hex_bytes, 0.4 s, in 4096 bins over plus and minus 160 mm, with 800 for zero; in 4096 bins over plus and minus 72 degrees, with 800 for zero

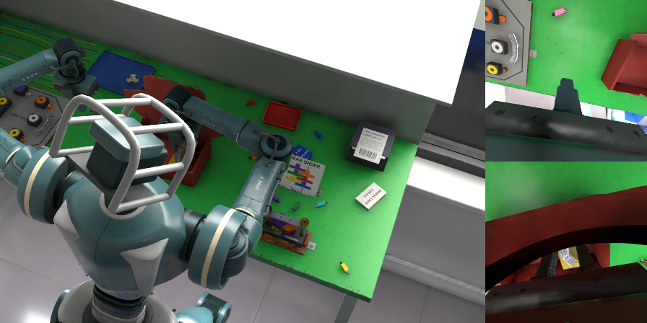R -129 1438 1088, 0 100 -1, 94 -1 -34, 31. L -411 1341 1157, 0 100 0, 94 0 -35, 0. Base. Camera 1511, 3 81 59, 100 -3 0

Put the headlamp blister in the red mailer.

7F080AA3880180C80098E800800800800800800FFE800800800
